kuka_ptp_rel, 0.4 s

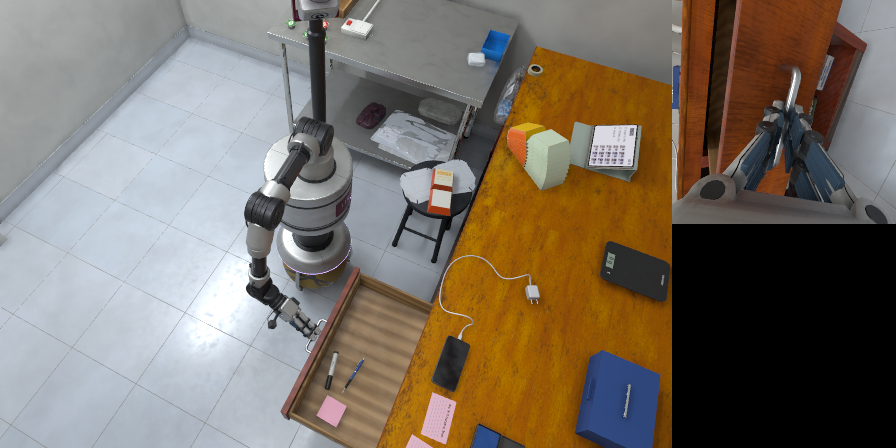R joints 87 79 85 -88 -59 -77, 275 -510 693, 86 -13 -49, -50 -1 -87, 9. Torso joints 11. Camera 572 -946 2299, -22 47 -85, 90 44 0

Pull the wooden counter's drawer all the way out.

PTP_REL {A1 0.00, A2 0.11, A3 0.21, A4 0.56, A5 -0.24, A6 -0.43}
GRIP(34.3)
